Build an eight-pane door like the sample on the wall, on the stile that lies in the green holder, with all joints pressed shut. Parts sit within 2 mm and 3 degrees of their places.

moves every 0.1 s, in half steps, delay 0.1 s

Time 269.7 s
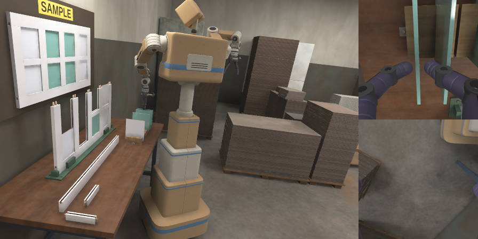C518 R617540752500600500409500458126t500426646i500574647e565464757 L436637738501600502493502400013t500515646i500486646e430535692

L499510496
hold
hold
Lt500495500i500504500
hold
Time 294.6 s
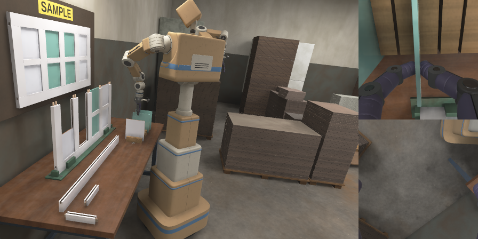C518 R593540775500600500421500439126t500426646i500574647e542464768 L428640704500600502492502400000t500507645i500493646e412529669

L500484496
L500468496
L500442496
L500422496
L500408494e469440494
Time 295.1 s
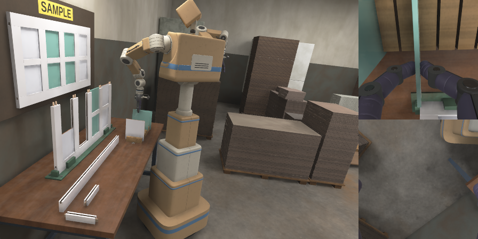C518 R593540775500600500421500439126t500426646i500574647e542464768 L429632704500600503492503400000t500507645i500493646e409525668

L500404494e474436496
L500404494e478438496
L500402496e479436493
L500404496e483438493
L498404494498498498500e485440489
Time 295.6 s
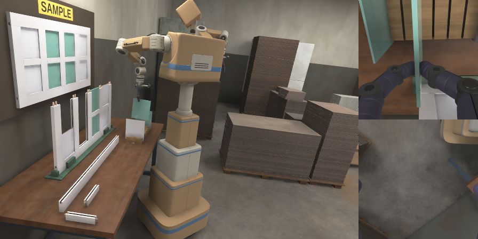C518 R593540775500600500421500439126t500426646i500574647e542464768 L428608703500600503492503400000t500507645i500493646e402510665

L485404491500490498500e483440481
L467408486500478498500e479438465
L438412478500460498500
L414414470500446498500e473442432
L403416467502438498500e479442427
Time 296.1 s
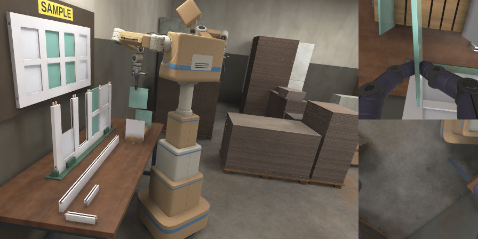C518 R593540775500600500421500439126t500426646i500574647e542464769 L419585700500600504513504401000t500507645i500493646e396494657

L403418467502436498500e485446429
L413428468500442498500e494450444
L426436475500450498500e499458458
L449454484500466500500
L467468488500478500500
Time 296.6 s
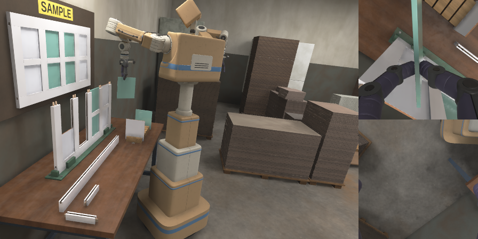C518 R593540775500600500421500439126t500426646i500574647e542464768 L396567693500600505559504419000t500507645i500493646e393481639

L487484493500490500500
hold
hold
hold
L502496498
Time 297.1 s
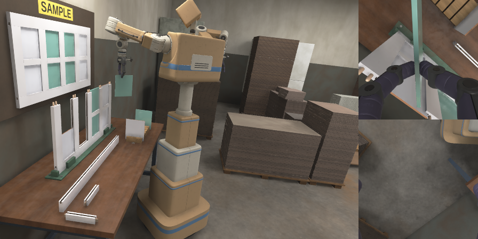C518 R593540775500600500421500439126t500426646i500574647e542464768 L393565692500600505564504424000t500507645i500493646e393479637

B498502502
B491509508
B481518517
B472527524
B467531528
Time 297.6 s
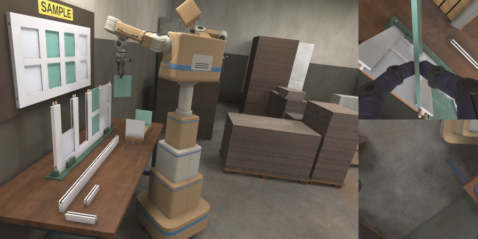C518 R589541771500600499423499436126t500426646i500574647e539464764 L392564682499600505567504426000t500507645i500493646e393479628

B466532530
B469530528
B475524522
B484515514
B492508507
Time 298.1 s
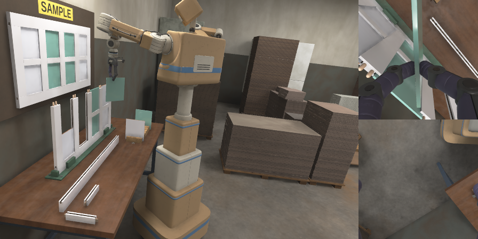C518 R577539754500600500429500429126t500426646i500574647e527464743 L389565647499600506573504432000t500507645i500493646e395479595

B493510507
B487518514
B479527521
B475533526
B473536528
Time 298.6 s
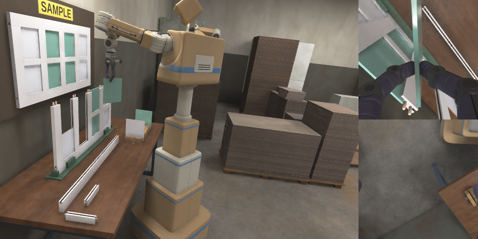C518 R570540747500600500433500426126t500426646i500574647e521464732 L388565630499600505577504436000t500507645i500493646e396479578

B473536528
B477531524
B484522517
B491512509
hold
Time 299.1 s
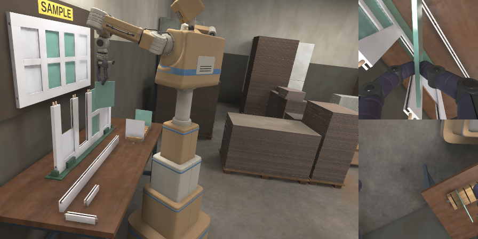C518 R558540730500600500439500421126t500426646i500574647e511464713 L386565599498600505582504442000t500507645i500493646e399479549

hold
hold
hold
hold
hold
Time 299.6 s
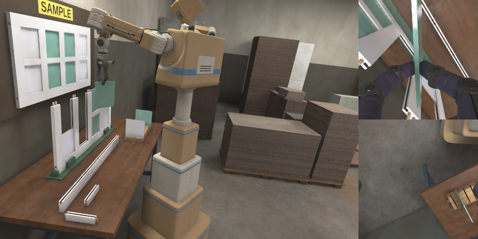C518 R558540731500600500439500421126t500426646i500574647e510464711 L386565600498600505582504442000t500507645i500493646e399479546

hold
hold
hold
hold
L497488495500496500500
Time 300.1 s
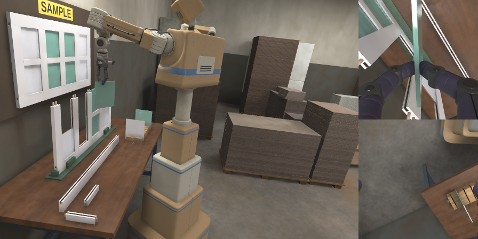C518 R558540731500600500439500421126t500426646i500574647e510464711 L386565600498600505582504442000t500507645i500493646e399479546

L488474490500490500500e504484499
L476456485502480500500e509470494
L463438479502472500500t500471480i500544464e513462494
L448418472500464500500e518450499
L443408467500460498500e521444506
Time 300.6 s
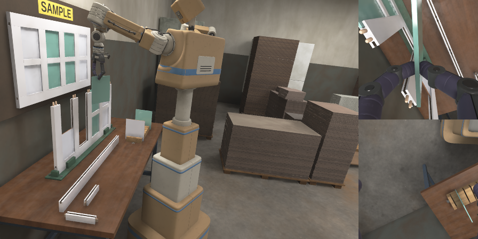C518 R558540731500600500439500421126t500426646i500574647e510464712 L379555596497600506590505456000t500507645i500493646e401474544

L443412467502462500500e522446510
L449422468502466500500
L456438472500474500500
L464450475500480500500e509476528
L465462479500484502500e510478532
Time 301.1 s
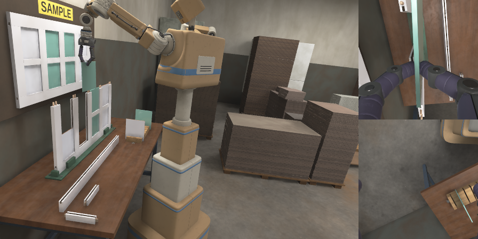C518 R558540731500600500439500421126t500426646i500574647e510464712 L366536589497600506599504484000t500507645i500493646e406463546

L467474482500488502500e506488534
L474500489498492502500
L483522495
L492532499500498500500
L498524498
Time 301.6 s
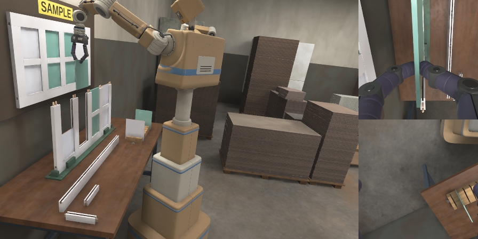C518 R558540731500600500439500421126t500426646i500574647e510464711 L358535586496600505600504492000t500507645i500493646e407461551

L504512499
L506502499
hold
hold
hold
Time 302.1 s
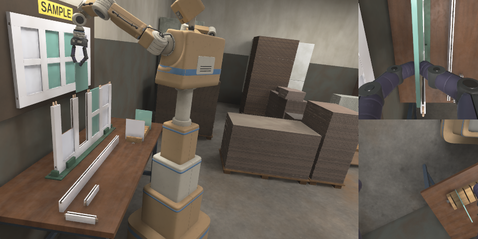C518 R558540731500600500439500421126t500426646i500574647e510464711 L358538586496600505600504493000t500507645i500493646e405463550

hold
hold
hold
L507496497
hold
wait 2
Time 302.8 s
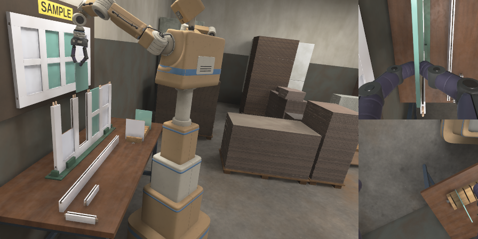C518 R558540731500600500439500421126t500426646i500574647e510464711 L358538586496600505600504493000t500507645i500493646e405463550

L502510498500500502500
L502522498501500504500
L502526498501500504500
L502522498
L504512499
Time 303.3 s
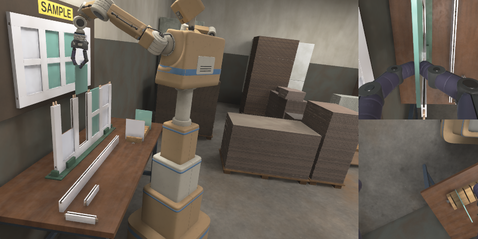C518 R558540731500600500439500421126t500426646i500574647e510464711 L358542585494600506600506493000t500507645i500493646e405465548

L504502499
hold
hold
L504498499
L505500497
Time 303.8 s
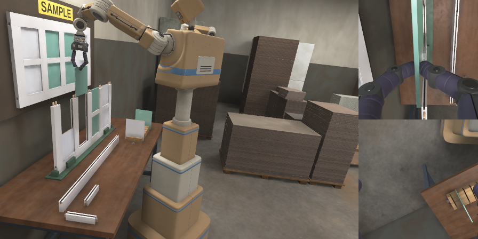C518 R558540731500600500439500421126t500426646i500574647e510464711 L358544585494600506600506493000t500507645i500493646e404466547

L503504496
L502504498
L504504499
L504504499t500471481
hold
